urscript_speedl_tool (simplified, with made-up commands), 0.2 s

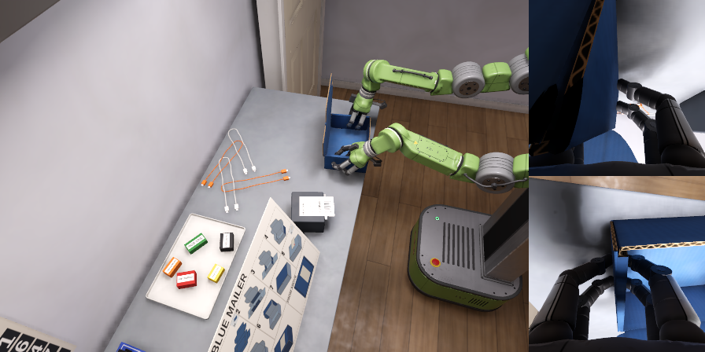R 282 1006 1025, -23 97 -5, -21 -10 -97, 2, tips 18 -10 145, 18 8 145, -18 9 145, -18 -10 146. L 188 999 805, -62 76 22, -27 6 -96, 4, tips 18 5 141, 18 -14 141, -18 -15 143, -18 5 143. Base. Camera 1036, -7 79 61, 100 9 0

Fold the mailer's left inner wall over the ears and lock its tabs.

right: speedl(in_tool([0.000, 0.000, 0.000, 0.00, 0.00, 0.00]), a=5)
right: rq_move(255)
right: set_thumb([0.000, 0.000, 0.000])
right: set_index([0.000, 0.000, 0.000])
right: set_middle([0.000, 0.000, 0.000])
right: set_ring([0.000, 0.000, 0.000])
left: speedl(in_tool([0.002, -0.006, 0.001, -0.18, -0.16, -0.01]), a=5)
left: rq_move(255)
left: set_thumb([0.000, 0.040, 0.025])
left: set_index([0.000, -0.050, 0.025])
left: set_middle([0.000, -0.055, 0.036])
left: set_ring([0.000, 0.046, 0.041])
set_base([0.000, 0.000, 0.00])
